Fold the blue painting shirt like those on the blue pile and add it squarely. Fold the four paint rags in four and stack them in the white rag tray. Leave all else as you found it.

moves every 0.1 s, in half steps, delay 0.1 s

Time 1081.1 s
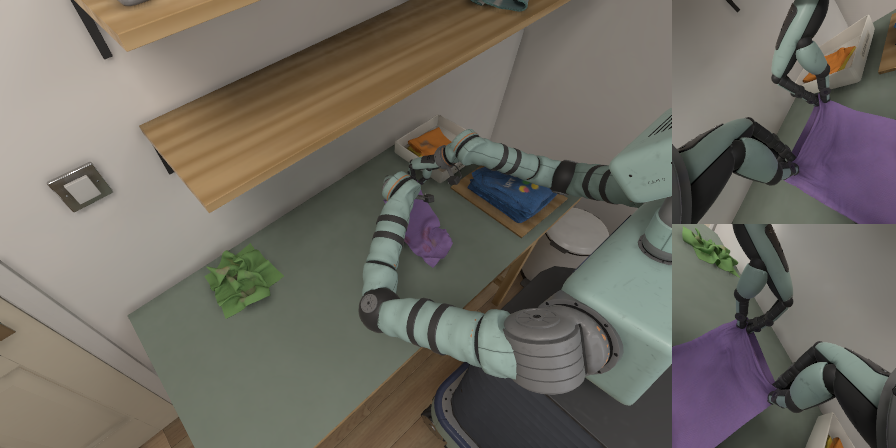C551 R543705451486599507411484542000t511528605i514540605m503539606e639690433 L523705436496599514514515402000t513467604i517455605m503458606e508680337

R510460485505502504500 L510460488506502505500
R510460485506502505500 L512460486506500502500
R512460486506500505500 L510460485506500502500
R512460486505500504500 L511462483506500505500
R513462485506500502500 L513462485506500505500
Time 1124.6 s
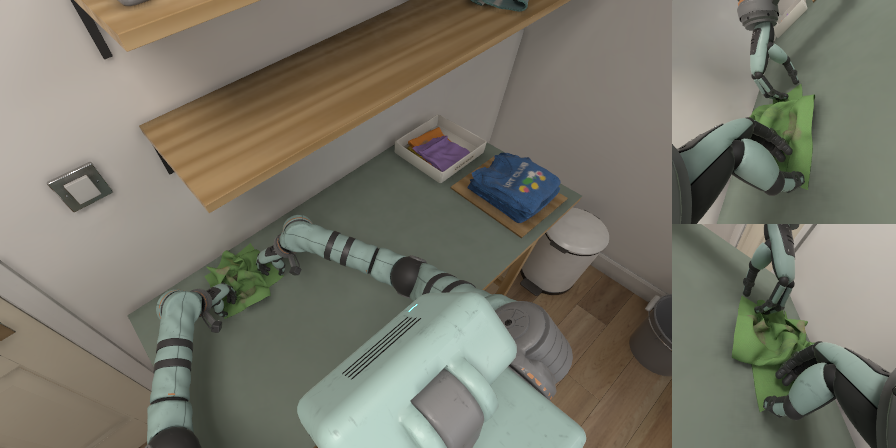C551 R438729392500600500401500515026t513520605i518558605m503559605e527686359 L410729367500600500469500405025t513479605i518442605m503442605e416682274

R503510500 L500510497
R501506498 L501506498
L501504498
R501502498
hold
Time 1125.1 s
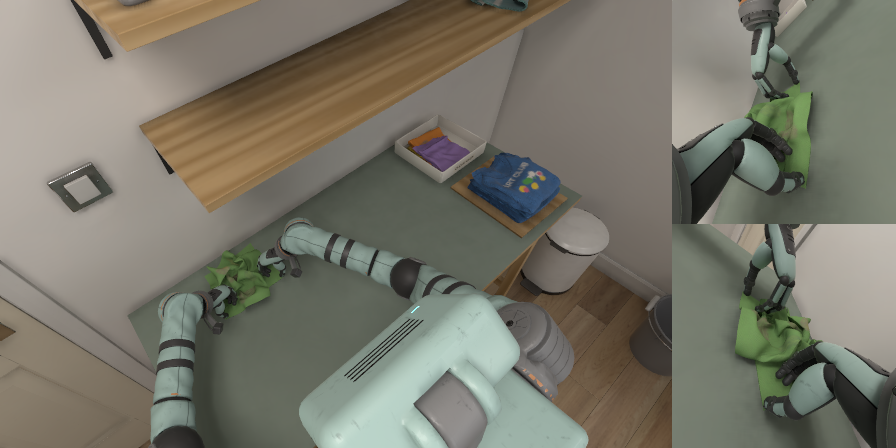C551 R438731392500600500401500515026t513520605i518558605m503558605e527686358 L409731367500600500469500405025t513480605i518442605m503442605e417682274

Lm500500501
Lt499500500
hold
Rt500504500i500498500m500497500 Lt500497500i500502500m500502501
Rt500506500i500496500m500495500 Lt500495500i500505500m500505500
R498502499i500496500 L500504500t500494500
Rt500506500i500495500m500495500 Lt500495500i500505500m500505500
Rt500507499i500495500m500495500 Lt500494499i500505500m500505500
R498504499i500495500m500495500 L502504501t500493499i500505500m500505500
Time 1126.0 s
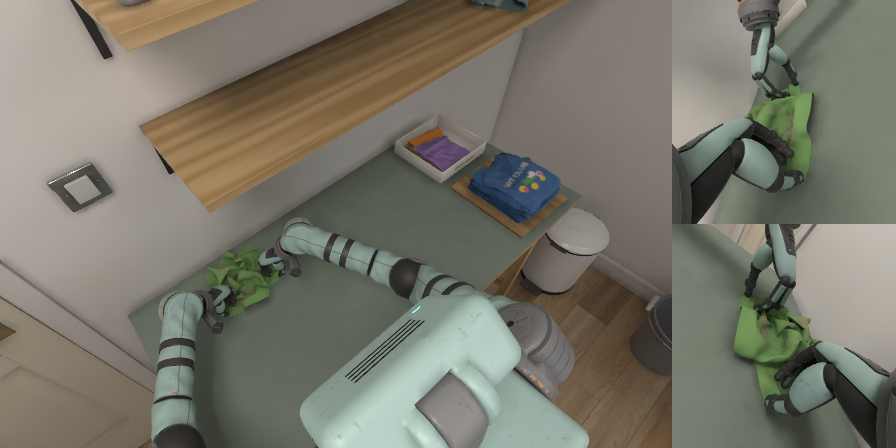C551 R438731392500600500401500515016t512524605i518552605m503552605e526686358 L409731367500600500469500405016t513477605i518448605m503448605e417682275

R497504500t500507499i500495500m500495500 Li500505500m500505500
R498502499i500495500m500495500 Lt500495500i500505500m500504500
R498502499t500505500i500495500m500495500 L501504498t500495500i500505500m500504500
Rt500504500i500494500m500495500 L501504498t500495500i500506500m500504501
Rt500504500i500494500m500495500 L500504500t500498499i500506499m500504500
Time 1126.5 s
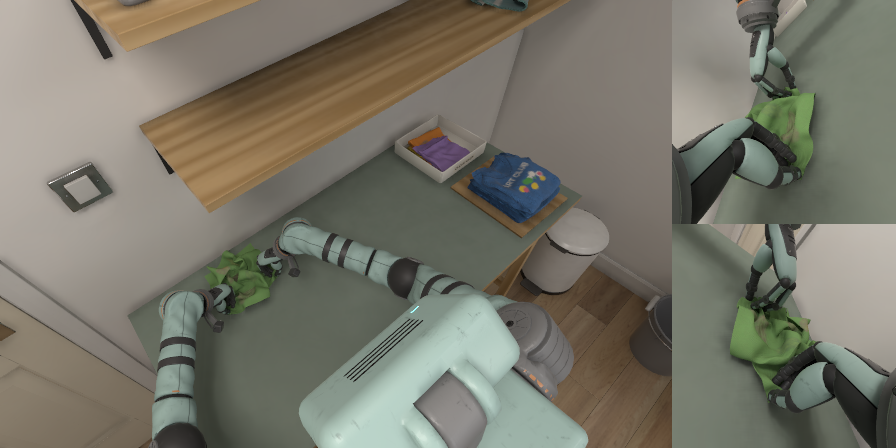C551 R437731392500600500401500515002t512530605i518546606m503545605e525685358 L410731367500600500469500405005t513472605i518456606m503453605e417682276

Rt501505500i500494499m500495500 Lt500499499i500506498m500505500
Rt501506500i500494498m500494500 L501504498m500505500
Rt501504499i500496499m500498499 Lm500505500
Rt501509497i499493497m500497498 Lt500495499i500499501m500500499
Rt501515495i498490496m501495497 Lt500490497i499502499m500500499
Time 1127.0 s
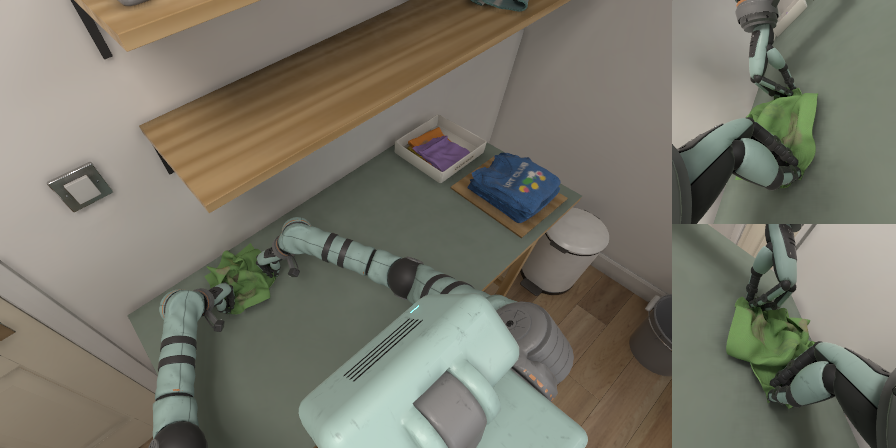C551 R437731392500600500401500515000t512530605i519542605m503542606e525685358 L410731368500600500469500405000t513472604i518461604m503459605e418682276

Rt502517494i498489495m501494497 Lt501486496i499506498m500501499
hold
hold
Lt501490497i499507497m501502499
R503504500 Li499507497
Lm500502499
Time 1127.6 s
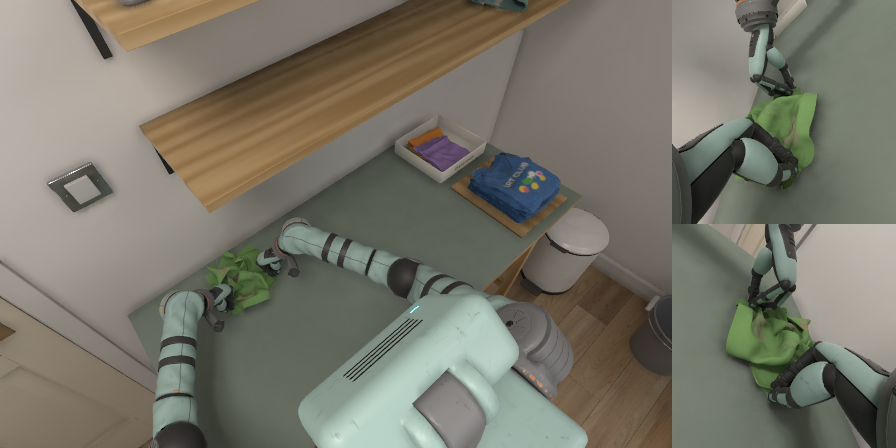C551 R436731392500600500401500515000t512530605i516540605m504541605e525685358 L410731368500600500469500405000t512467604i517460605m504459604e418682276

hold
R503502500
R503498500 L501496498
R503492500 L501490498
R504482498 L500480497500498500500
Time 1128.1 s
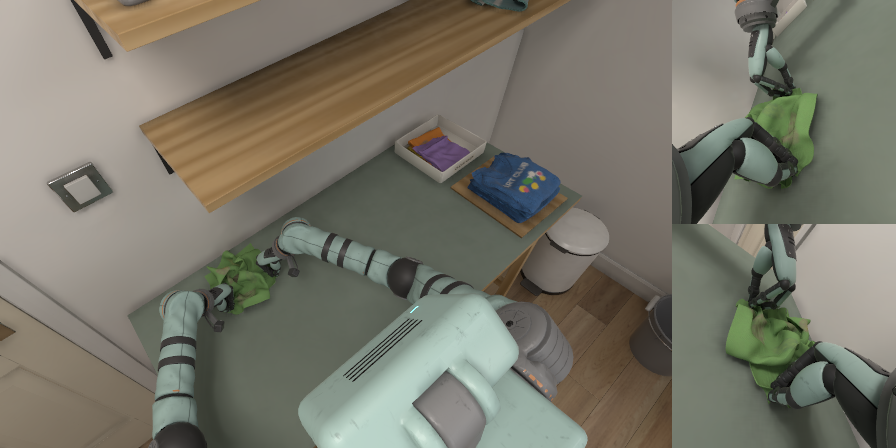C551 R436730393500600500401500515000t512530605i516540605m504541605e525685358 L410730368500600500469500405000t512466604i517460605m503460603e417682276

R505472497 L501472496
R508466494 L504468493500496500500
R509466492 L503466490500492500500t502490497
R514468493 L502468486500492500500
R518470491 L503470484500494500500i500507497m501502500
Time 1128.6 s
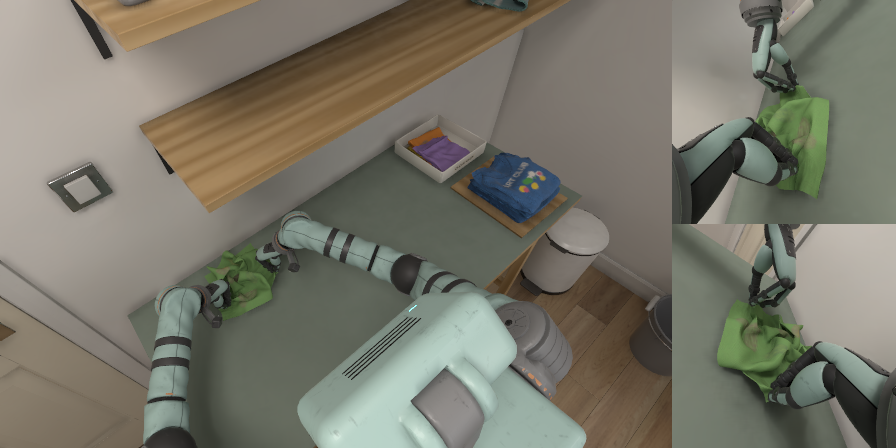C551 R438723392500600500401500516000t512530605i516540605m504541605e528685360 L410723366500600500474500403000t512466604i517460605m503460603e414681272

R519472490 L501472483500492500500t502490496
R520474488 L503474481500494500500
R519480490 L504480483500496500500t502493498i499505498m500501500
R514486493 L503486487500496500500t501499499i499501499m499500500
R507492495 L501492493
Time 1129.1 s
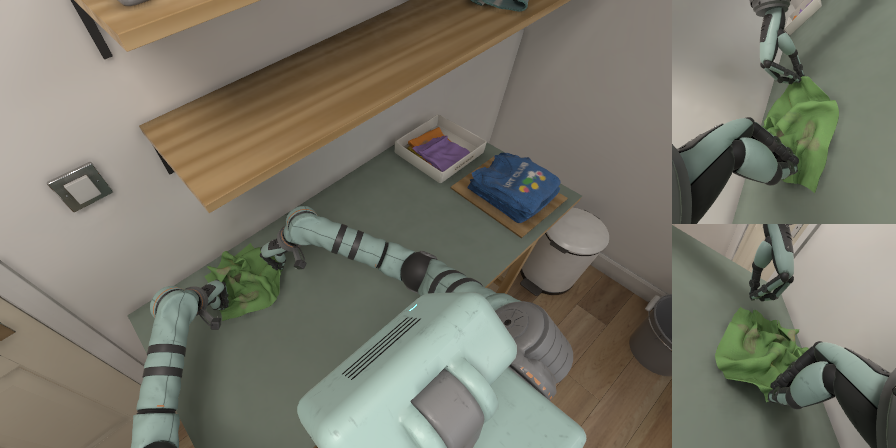C551 R443717390500600500401500515000t512530605i516540605m504541605e533686362 L410717362500600500480500402000t512466604i518459605m504460605e410680267

Lt500499499i499501499
hold
hold
L501500498501504498500i500502500
L502506501501506498500t500502500i500497501m500495501
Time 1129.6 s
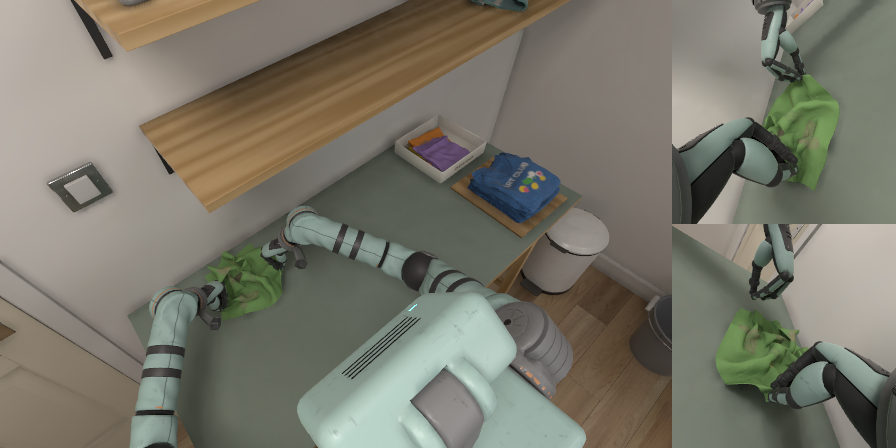C551 R443717390500600500401500515000t512530605i516540605m504541605e533686362 L410717362500600500479500402000t512467604i518458605m503460604e410680267

L500510503503510500500t500509501i500489501m499487502
L499514504503514500500t500513501i500484501m500485501
L498518506503514500500t501512501i500484500m501487500
L496520507503516500500i500490499m501491499
L498518506503516500500
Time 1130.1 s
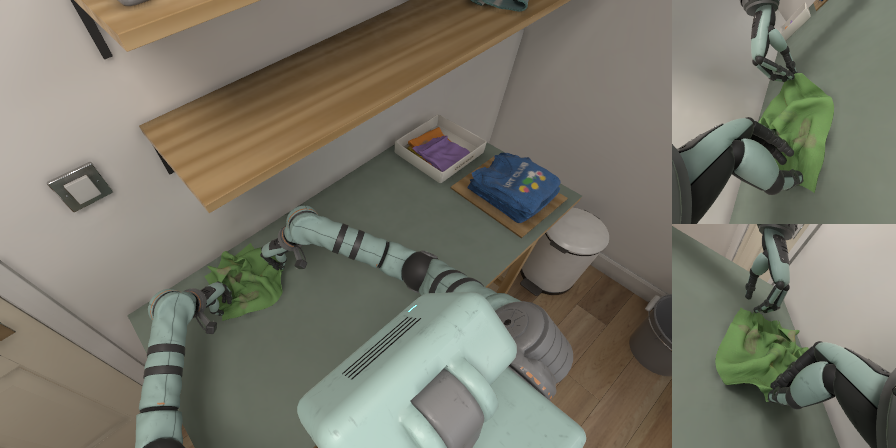C551 R443717390500600500401500515000t512530605i516540605m504541605e533686362 L409723364501600502466502406025t513480605i518441606m504443605e413681270

L499514504503514500500m500497500
L500510503502510501500t500501500
L502506501502508501500
L503502500
hold
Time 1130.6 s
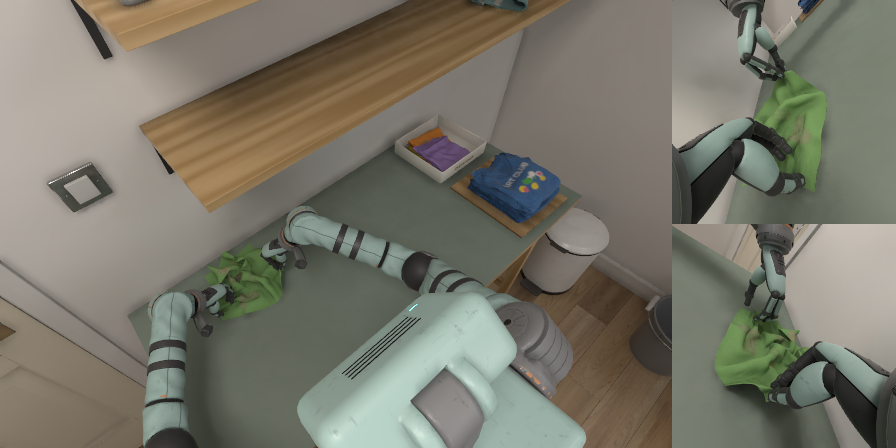C551 R443717390500600500401500515000t512530605i516540605m504541605e533686362 L409726365501600504458504409028t513481605i518440605m504440605e415681273

hold
L504496495500504500500
L506496492500508500500
L508498491500512500500
L509500489500516500500
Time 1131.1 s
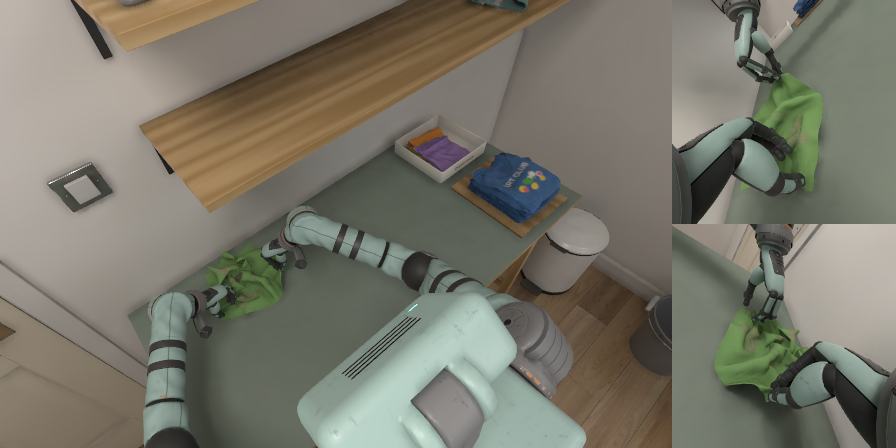C551 R443717390500600500401500515000t512530605i516540605m504541605e533686362 L410726364502600504453504412028t513481605i518440605m504440605e415681273

L508502491500520500500
L505506494500522500500
L504508495500520500500
L504510498499518502500
L497512503499510502500
